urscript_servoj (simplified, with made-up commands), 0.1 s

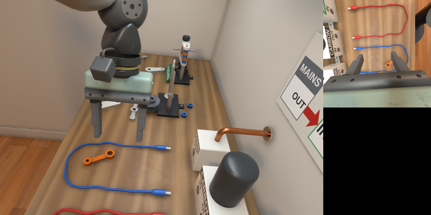R joints 11 14 -13 103 -13 71 -59, 420 -219 192, -23 -19 -95, -64 77 0, 70. Torso joints 448. Base. Camera 252 -438 493, 62 45 -64, 66 -75 10
servoj([0.1931, 0.2525, -0.2311, 1.8023, -0.2242, 1.2386, -1.0217])
rq_move(93)
set_torso([0.448])
set_base([0.000, 0.000, 0.0000])

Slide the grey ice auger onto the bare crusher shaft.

servoj([0.1181, 0.3542, -0.1798, 1.7243, -0.2710, 1.2381, -1.0060])
set_base([0.000, 0.000, 0.0001])
